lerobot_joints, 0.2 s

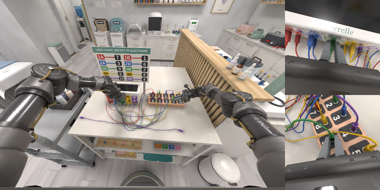R joints 72 28 -111 32 -21 54 -127, 706 -293 68, 25 71 -66, 95 -32 1, 12. L joints 91 20 -124 82 -41 -22 -33, 683 184 99, 53 -3 -85, -7 -100 -1, 12. Torso joints 854. Base. Head 0 45. Camera 126 1 693, 71 0 -71, 0 -100 0
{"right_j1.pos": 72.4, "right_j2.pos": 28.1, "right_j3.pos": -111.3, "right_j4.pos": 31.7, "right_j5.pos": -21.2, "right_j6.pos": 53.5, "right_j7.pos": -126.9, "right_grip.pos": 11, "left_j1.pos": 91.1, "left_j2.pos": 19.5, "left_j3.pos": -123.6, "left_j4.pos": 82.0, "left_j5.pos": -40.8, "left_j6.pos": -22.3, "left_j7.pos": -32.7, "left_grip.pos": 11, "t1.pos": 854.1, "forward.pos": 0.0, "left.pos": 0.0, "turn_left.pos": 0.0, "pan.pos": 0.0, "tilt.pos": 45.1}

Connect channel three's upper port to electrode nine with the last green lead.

{"right_j1.pos": 71.2, "right_j2.pos": 25.4, "right_j3.pos": -113.1, "right_j4.pos": 26.3, "right_j5.pos": -20.3, "right_j6.pos": 56.6, "right_j7.pos": -126.0, "right_grip.pos": 0, "left_j1.pos": 90.7, "left_j2.pos": 18.9, "left_j3.pos": -123.7, "left_j4.pos": 79.9, "left_j5.pos": -39.7, "left_j6.pos": -22.1, "left_j7.pos": -33.7, "left_grip.pos": 0, "t1.pos": 853.6, "forward.pos": 0.0, "left.pos": 0.0, "turn_left.pos": 0.0, "pan.pos": 0.1, "tilt.pos": 45.1}
